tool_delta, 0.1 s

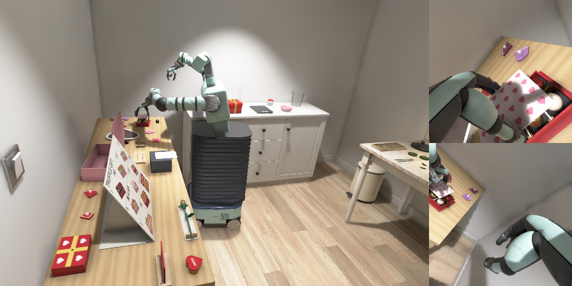R -327 464 2252, 0 100 1, -100 0 -8, 16, tips 13 20 104, 13 59 105, 5 37 62. L -501 694 1961, 0 100 0, 99 0 14, 76, tips 13 5 105, 18 -83 106, 4 -83 105. Base. Camera 1565, 3 41 91, 100 -7 0

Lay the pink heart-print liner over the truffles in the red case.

R500500500500500500501t500500500i500500500m500500500 L516498509501501501485t500494501i500505501m500502500 B500500500
